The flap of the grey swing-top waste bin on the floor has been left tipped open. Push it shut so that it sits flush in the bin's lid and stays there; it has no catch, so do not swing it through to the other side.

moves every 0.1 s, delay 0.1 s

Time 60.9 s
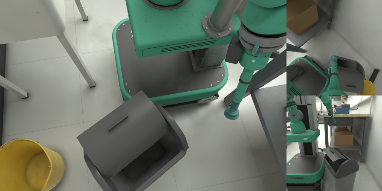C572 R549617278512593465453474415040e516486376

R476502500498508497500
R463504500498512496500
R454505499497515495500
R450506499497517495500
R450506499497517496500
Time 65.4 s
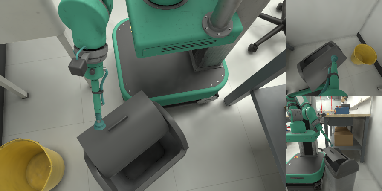C572 R467640274495581441401489493040e510511376

hold
hold
R493504500503501499500
R486510499507502498500e483496479
R483519497506502498500e480502475
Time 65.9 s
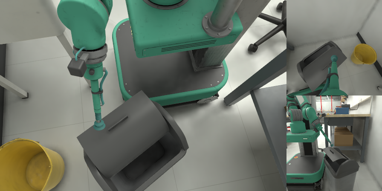C572 R465641274495583444401490493040e507510371

R483525497504502499500
R488530497502501500500
R494532496500499501500
R497529498499499502500e495523492
R499524501497500501500
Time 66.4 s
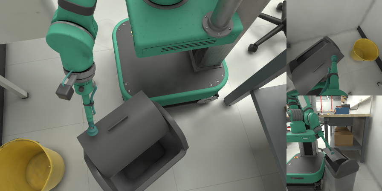C572 R459657272496586449401492493040e499519361

R499519502496501501500e499517500
R498515502496501501500
R498515503496501501500
R499515502495500501500
R500517501495500500500e486506487
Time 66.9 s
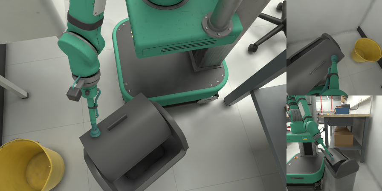C572 R458667273495582443401490495040e497527360

R500518500494500501500
R500520499494500501500
R502521498494500501500
R502517497494499501500
R502513497495499501500
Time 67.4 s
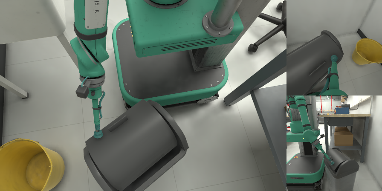C572 R459678272495576435401489496040e488533352

R502509497496499501500
R502507498
R501504499498500500500
hold
hold
